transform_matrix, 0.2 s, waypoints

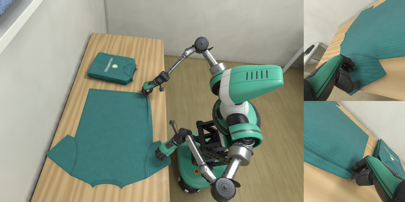R 583 -254 17, 0 0 -100, 100 1 0, 0, tips 15 54 119, 23 57 126, 3 57 125, -12 50 122, -28 51 109. L 479 210 25, 2 1 -100, -86 -50 -3, 38, tips 15 -20 124, 21 -73 125, 4 -73 126, -13 -74 122, -27 -76 109. Base. Camera 662 675 1134, -8 -61 -79, -99 -1 11
right matrix: -0.010 1.000 -0.005 0.583 1.000 0.010 -0.003 -0.254 -0.003 -0.005 -1.000 0.017; gripper: 0.000; thumb: 0.015 0.054 0.119; index: 0.023 0.057 0.126; middle: 0.003 0.057 0.125; ring: -0.012 0.050 0.122; little: -0.028 0.051 0.109
left matrix: 0.502 -0.864 0.024 0.479 -0.865 -0.502 0.012 0.210 0.002 -0.027 -1.000 0.025; gripper: 0.038; thumb: 0.015 -0.020 0.124; index: 0.021 -0.073 0.125; middle: 0.004 -0.073 0.126; ring: -0.013 -0.074 0.122; little: -0.027 -0.076 0.109
base: 0.000 0.000 0.000

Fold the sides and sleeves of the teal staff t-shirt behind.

right matrix: -0.010 1.000 -0.012 0.582 1.000 0.010 -0.004 -0.255 -0.004 -0.012 -1.000 0.012; thumb: 0.021 0.079 0.101; index: 0.019 0.031 0.113; middle: 0.004 0.044 0.119; ring: -0.012 0.051 0.122; little: -0.028 0.052 0.109
left matrix: 0.502 -0.864 0.023 0.481 -0.865 -0.502 0.012 0.210 0.001 -0.026 -1.000 0.018; index: 0.022 -0.073 0.125; ring: -0.013 -0.074 0.121
